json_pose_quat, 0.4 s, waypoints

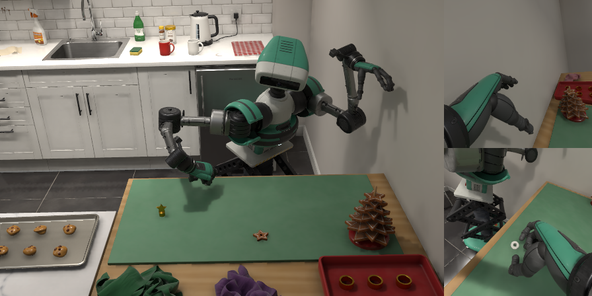R 132 -479 40, -36 21 -91, 51 86 0, 22, tips 16 21 107, 17 72 108, 6 43 74, -10 40 66, -21 39 60. L 546 4 391, 51 -38 -77, -84 -6 -53, 96, tips 15 12 123, 21 -106 124, 4 -106 125, -12 -107 122, -28 -104 102. Base. Camera 1427 -1484 1093, -66 57 -49, 66 75 -3
{"right": {"position": [0.132, -0.479, 0.040], "rotation": [0.207, -0.258, -0.942, -0.055], "gripper": 0.022, "thumb": [0.016, 0.021, 0.107], "index": [0.017, 0.072, 0.108], "middle": [0.006, 0.043, 0.074], "ring": [-0.010, 0.040, 0.066], "little": [-0.021, 0.039, 0.060]}, "left": {"position": [0.546, 0.004, 0.391], "rotation": [0.057, -0.647, 0.682, -0.335], "gripper": 0.096, "thumb": [0.015, 0.012, 0.123], "index": [0.021, -0.106, 0.124], "middle": [0.004, -0.106, 0.125], "ring": [-0.012, -0.107, 0.122], "little": [-0.028, -0.104, 0.102]}, "base": [0.000, 0.000, 0.000]}

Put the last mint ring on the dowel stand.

{"right": {"position": [0.134, -0.461, 0.007], "rotation": [0.210, -0.257, -0.942, -0.053], "thumb": [0.017, 0.020, 0.106], "middle": [0.006, 0.044, 0.074]}}
